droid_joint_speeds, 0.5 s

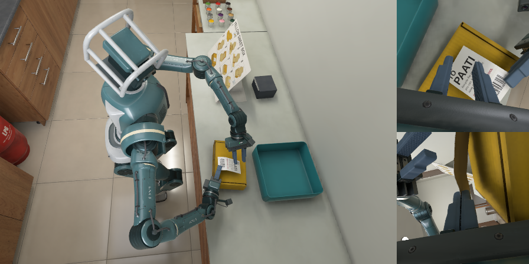R joints 86 98 -127 113 14 48 132, 353 -293 112, 49 87 -9, -2 -9 -100, 0. L joints 95 -17 -98 59 105 -51 -12, 446 -282 150, 6 -56 -83, -100 -9 -1, 30. Torso joints 349. Base. Camera 123 -647 1142, 14 47 -87, 98 -19 6

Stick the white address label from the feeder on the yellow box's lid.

[-0.03, -0.08, -0.07, -0.06, 0.11, 0.03, -0.15, 1.00, -0.17, -0.02, -0.14, -0.03, -0.06, 0.16, -0.04, 0.73, 0.002, 0.000, 0.000, 0.000]
